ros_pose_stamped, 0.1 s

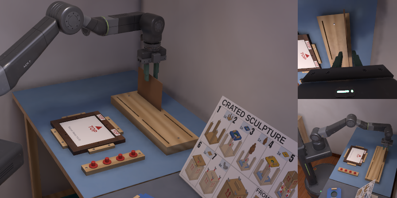R 691 -398 153, 0 0 -100, 75 -66 0, 30. Base. Camera -983 -976 905, 85 30 -43, 34 -94 3
pose: {position: {x: 0.6911, y: -0.3982, z: 0.1533}, orientation: {x: 0.910, y: 0.414, z: -0.002, w: 0.001}}
gripper: {position: 0.0302}
base: {forward: 0.0000, left: 0.0000, turn_left: 0.000}

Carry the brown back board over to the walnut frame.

pose: {position: {x: 0.6912, y: -0.3977, z: 0.1521}, orientation: {x: 0.910, y: 0.414, z: -0.002, w: 0.001}}
gripper: {position: 0.0002}
base: {forward: -0.0002, left: 0.0000, turn_left: 0.000}
